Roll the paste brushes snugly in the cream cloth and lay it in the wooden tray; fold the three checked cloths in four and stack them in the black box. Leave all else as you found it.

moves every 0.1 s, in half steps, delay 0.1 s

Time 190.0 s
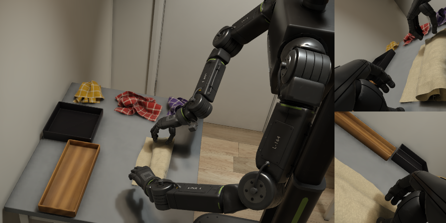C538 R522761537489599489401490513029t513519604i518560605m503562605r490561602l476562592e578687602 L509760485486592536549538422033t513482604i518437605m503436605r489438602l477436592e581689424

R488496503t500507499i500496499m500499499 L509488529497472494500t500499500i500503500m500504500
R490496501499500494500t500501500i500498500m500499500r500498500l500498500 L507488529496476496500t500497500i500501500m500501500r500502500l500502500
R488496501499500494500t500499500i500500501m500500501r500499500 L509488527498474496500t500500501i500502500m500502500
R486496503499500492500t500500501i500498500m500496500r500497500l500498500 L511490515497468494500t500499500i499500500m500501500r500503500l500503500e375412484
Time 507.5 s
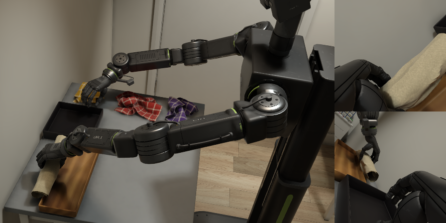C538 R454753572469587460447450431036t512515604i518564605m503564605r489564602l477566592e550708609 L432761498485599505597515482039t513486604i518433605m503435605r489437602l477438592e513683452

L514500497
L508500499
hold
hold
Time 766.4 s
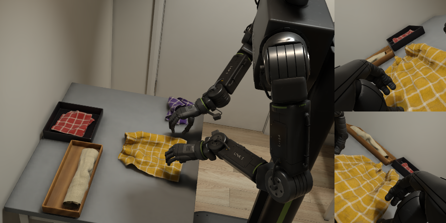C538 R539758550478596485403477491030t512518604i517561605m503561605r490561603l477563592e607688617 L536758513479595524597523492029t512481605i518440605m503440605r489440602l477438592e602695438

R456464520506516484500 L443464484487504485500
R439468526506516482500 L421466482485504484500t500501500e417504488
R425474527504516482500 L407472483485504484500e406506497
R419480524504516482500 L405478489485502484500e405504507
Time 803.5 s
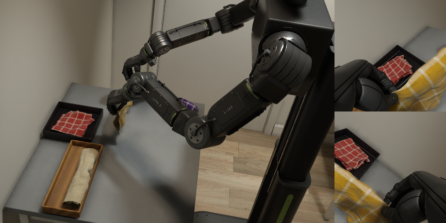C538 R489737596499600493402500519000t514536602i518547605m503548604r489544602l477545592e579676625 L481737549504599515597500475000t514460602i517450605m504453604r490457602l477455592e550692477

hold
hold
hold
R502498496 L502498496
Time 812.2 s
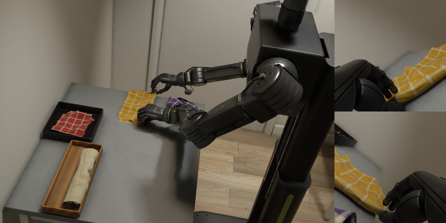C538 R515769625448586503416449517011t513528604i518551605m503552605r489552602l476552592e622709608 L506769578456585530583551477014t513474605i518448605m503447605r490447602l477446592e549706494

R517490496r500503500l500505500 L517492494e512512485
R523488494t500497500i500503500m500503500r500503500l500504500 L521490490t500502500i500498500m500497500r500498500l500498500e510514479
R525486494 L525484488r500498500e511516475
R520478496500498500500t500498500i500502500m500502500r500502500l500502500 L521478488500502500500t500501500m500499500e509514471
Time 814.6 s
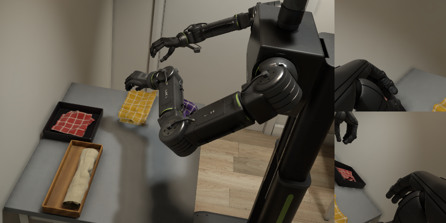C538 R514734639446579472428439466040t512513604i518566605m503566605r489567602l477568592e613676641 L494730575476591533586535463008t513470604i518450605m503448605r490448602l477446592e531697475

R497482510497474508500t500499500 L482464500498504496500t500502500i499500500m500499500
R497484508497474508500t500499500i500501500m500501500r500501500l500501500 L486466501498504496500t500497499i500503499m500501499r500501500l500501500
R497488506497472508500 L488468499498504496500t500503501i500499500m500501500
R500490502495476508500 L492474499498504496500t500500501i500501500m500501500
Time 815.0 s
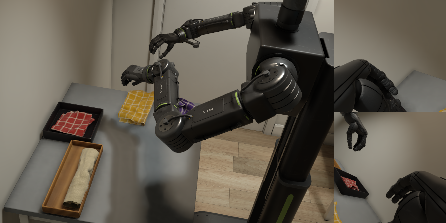C538 R513731640447577464435436458042t513512604i518567605m503567605r489567602l477569592e607677641 L491725575479592532586533461008t513469603i517451605m503448605r490449602l477447592e528694476

R500494500 L494482497t500495498i500503499m500501500
Lt501487496i500507498m500503499
Lt500503501i500498501m500501501
hold
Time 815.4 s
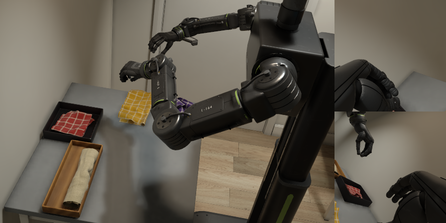C538 R513730641449574456443433452043t513512604i518567605m503568605r489568602l477570592e603680640 L489721576482593532586531459000t513464602i518454604m504450605r490450602l477448592e526692476

hold
hold
R502500498 L502502498
R502508498e496512500 L502510498e498506504
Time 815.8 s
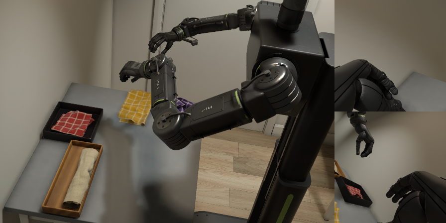C538 R513730641449574456443433452043t513512604i518567605m503568605r489568602l477570592e602680640 L489721575482593532586531459009t513471605i517450606m503450606r490450602l477448592e526692476

R502522498e496526500 L502524498e498522504
R502538496e496542500 L502540498e498538504
R500554496e494556497 L500554498e502552504
R500562498e492564495 L500562498e502558502
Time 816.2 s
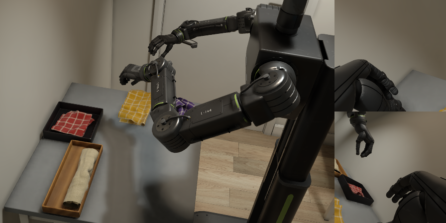C538 R513735641449574456443433452043t513512604i518567605m503568605r489568602l477570592e602683640 L489725575482593532586531459009t513471605i517450606m503450606r490450602l477448592e526694476

R502564498e492566495 L502564498e502560502
R502560498e494562497 L502560498e502558502
R502558496e496560498 L502558496e500556502
R502552496e498556500 L502552496e500554502
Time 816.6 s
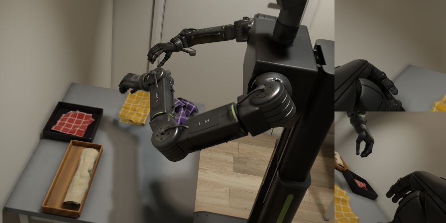C538 R513745641449574456443433452043t513512604i518567605m503568605r489568602l477570592e602693639 L489735576482593532586531459009t513471605i517450606m503450606r490450602l477448592e527704476

R502552496e498556500 L502552496e500554502
R502550498e498556500 L502552498e500554504
R502554498e496558500 L502554498e500556504
R502554498e498558500 L502554498e500556504
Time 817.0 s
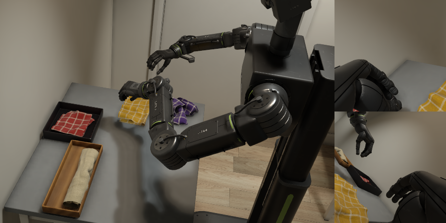C538 R513753641449574456443433452043t513512604i518567605m503568605r489568602l477570592e602701639 L489744575482593532586531459009t513471605i517450606m503450606r490450602l477448592e527712476

R502554498e498558500 L502554498e500556504
R502552498e498558500 L502554498e500556504
R502548496e500554502 L502548498e498554504
R502538496e504546504 L500538498e496548504
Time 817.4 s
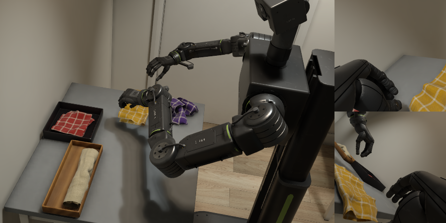C538 R513762641449574456443433452043t513512604i518567605m503568605r489568602l477570592e602710639 L489753575482593532586531459009t513471605i517450606m503450606r490450602l477448592e527721476

Re502532504 L500524498
R502510498
hold
R502500498
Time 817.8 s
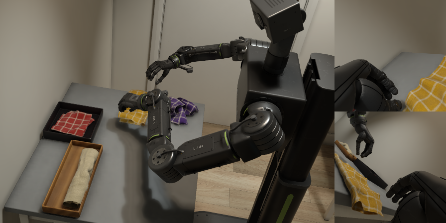C538 R513766641449574456443433452043t513512604i518567605m503568605r489568602l477570592e602716640 L489757576482593532586531459009t513471605i517450606m503450606r490450602l477448592e526727476

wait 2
R500500496t500497500i500503500m500502500r500503500l500502500
R501504494500500502500 L502498498
R499508492498500504500m500502500
R499510492497500506500
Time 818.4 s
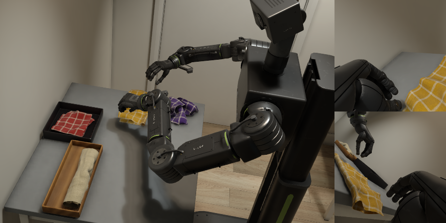C538 R513767641449574456444433452047t513510604i518570605m503569605r489570602l477572592e602716640 L489757576482593532586531459009t513471605i517450606m503450606r490450602l477448592e526728476

R499512492495500506500
R499512490495500506500t500498500i500501500m500502500r500501500l500502500
R499512490495500506500t500497500i500502500m500503500r500502500l500503500
R499512490495500506500
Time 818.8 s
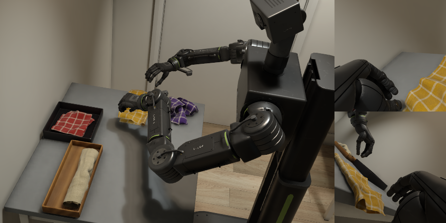C538 R512768640447572455445431453049t512509604i518570605m503570605r489571602l477572592e601719638 L489757576482593532586531459009t513471605i517450606m503450606r490450602l477448592e526728476

R497512490495500506500
R497512490495500506500
R497512490495500506500t500499500i500501500m500501500r500501500l500502499
R497510490495500506500t500497500i500503500m500502500r500503500l500503499
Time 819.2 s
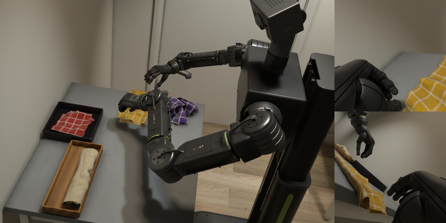C538 R511771638445569453448427456053t512506604i518572605m503573605r489572602l477574592e599722636 L489757576482593532586531459009t513471605i517450606m503450606r490450602l477448592e526728476

R497510490495500506500m500502500
R497510490495500508500
R497510488495500508500
R495508487495500508500t500497500i500503500m500503500r500503500l499504499
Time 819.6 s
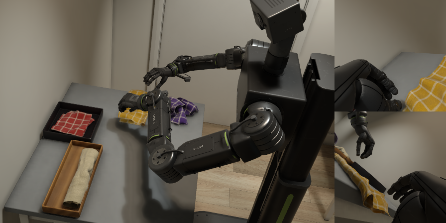C538 R511773637443566451450425458058t512504604i518575605m503575605r489575602l477575592e598725634 L489757576482593532586531459009t513471605i517450606m503450606r490450602l477448592e526728476

R493506487495500508500
R493504485495500508500
R493504485495500508500
R493502485495500506500
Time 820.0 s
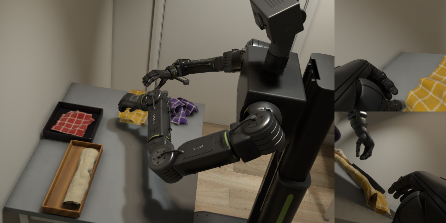C538 R509774635440562449453421460063t512501604i518577605m503577605r489578602l476579590e595728632 L489757576482593532586531459009t513471605i517450606m503450606r490450602l477448592e526728476

R493500485
R493500485
R493498485
R493498485
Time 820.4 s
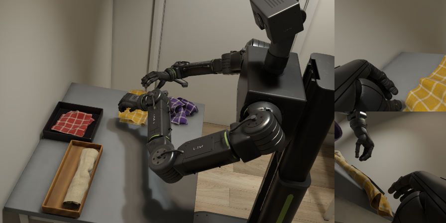C538 R508774633439559448455419461064t512501604i518578605m503577605r489578602l476579590e594729631 L489757576482593532586531459009t513471605i517450606m503450606r490450602l477448592e526728476

R493498485
R491498485
R491498485
R491498485
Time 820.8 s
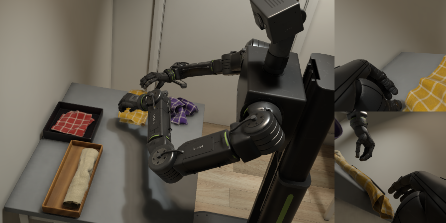C538 R507775631439559447455419461064t512501604i518578605m503577605r489578602l476579590e594729630 L489757576482593532586531459009t513471605i517450606m503450606r490450602l477448592e526728476

R491498485
R491496485
R491496485
R491498485
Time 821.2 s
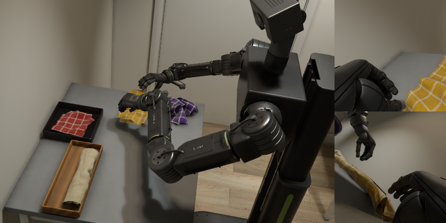C538 R505775629439559447455419461064t512501604i518578605m503577605r489578602l476579590e594730630 L489757576482593532586531459009t513471605i517450606m503450606r490450602l477448592e526728476

R491498485
R491498487
R491498487
R491498487
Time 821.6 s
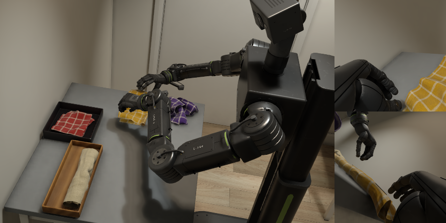C538 R503775627439559447455419461064t512501604i518578605m503577605r489578602l476579590e594730630 L489757576482593532586531459009t513471605i517450606m503450606r490450602l477448592e526728476

R491498487
R493496487
hold
hold
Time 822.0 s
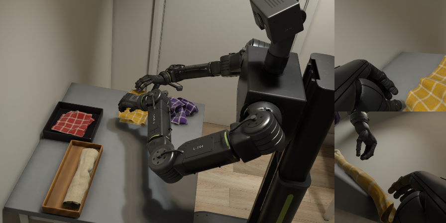C538 R502775626439559447455419461064t512501604i518578605m503577605r489578602l476579590e593731629 L489757576482593532586531459009t513471605i517450606m503450606r490450602l477448592e526728476

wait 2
R502496498t500502500i500499500r500496500l501498501
R502494500t500507501i500496501m500498500r500494500l501494502
R502492500t500503500i500497500r500498500l500499500
R502490500t500505500i500495500m500495500r500495500l500496501
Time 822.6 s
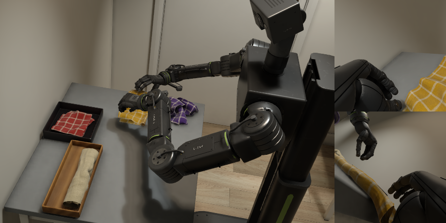C538 R501774625439559447455419461061t512503604i518576605m503577605r489575602l477577591e593731629 L489757576482593532586531459009t513471605i517450606m503450606r490450602l477448592e526728476

R502490500m500495500l500496500
R502488500t500504500i500495500m500495500r500495500l500494500
R504488502t500504500i500495500m500495500r500495500l500495500
Rt500504500i500495500m500495500r500495500l500495500
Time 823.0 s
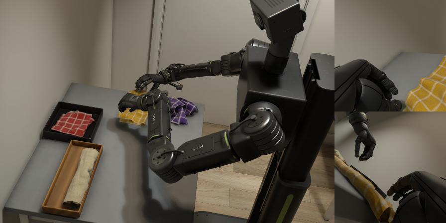C538 R501773626439559448455419461050t512508605i518571605m503571605r489570602l477571592e594730630 L489757576482593532586531459009t513471605i517450606m503450606r490450602l477448592e526728476

R504490500t500504500i500495500m500495500r500495500l500495500
R502490500t500504500i500495500m500495500r500495500l500495500
R502492500t500504500i500495500m500495500r500495500l500495500
R504494500t500506500i500495500m500495500r500495500l500495500
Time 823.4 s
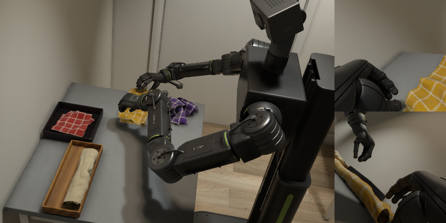C538 R502772626439559448455419461039t512513605i518564605m503565605r489563602l477565592e594729631 L489757576482593532586531459009t513471605i517450606m503450606r490450602l477448592e526728476

Ri500495500m500495500r500495500l500495500
R504498500t500506500i500495500m500495500r500495500l500495500
R504498500i500495500m500495500r500495500l500495500
R504498500t500507500i500495500m500495500r500495500l500495500
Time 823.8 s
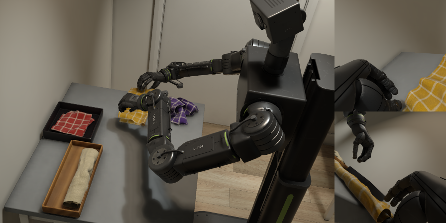C538 R502771627439559448455419461027t512519605i518558605m503559605r489557602l477558592e595729631 L489757576482593532586531459009t513471605i517450606m503450606r490450602l477448592e526728476

R506498501t500505500i500495500m500495500r500495500l500495500
Rt500505500i500494500m500495500r500495500l500495500
R506498501t500505500i500494500m500495500r500495500l500495500
Rt500505500i500494500m500495500r500495500l500495500
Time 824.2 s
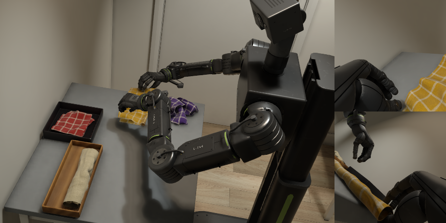C538 R502771627439559447455419461014t513525605i518552606m503553605r489551602l477552592e595729631 L489757576482593532586531459009t513471605i517450606m503450606r490450602l477448592e526728476

Rt500505500i500494500m500495500r500495500l500495500
Rt500505500i500494500m500495500r500495500l500495500
Rt500505500i500494499m500494500r500494500l500495500
R502498498t500506500i500493498m500494500r500494500l501495500
